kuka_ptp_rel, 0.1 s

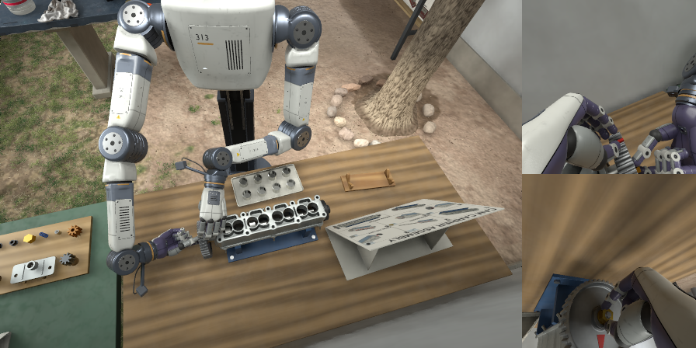R joints 60 11 -79 16 126 -97 86, 567 -88 92, -24 97 0, -46 -12 -88, 1, tips 3 35 122, 19 57 124, 7 45 63, -10 43 56, -22 42 50. L joints 21 4 -51 103 -28 -68 73, 557 -62 173, 45 -28 -85, -89 -21 -40, 10, tips 16 -36 124, 21 -61 126, 4 -61 125, -12 -62 122, -28 -64 109. Torso joints 825. Base. Camera 795 109 950, -49 1 -87, 0 100 1

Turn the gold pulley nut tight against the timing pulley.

R: GRIP(1.9)
R: SET_thumb({thumb_x -1.1, thumb_y -2.1, thumb_z 0.0})
R: SET_index({index_x 0.4, index_y 3.0, index_z 0.1})
L: GRIP(26.0)
L: SET_thumb({thumb_x 0.0, thumb_y 0.1, thumb_z -0.9})
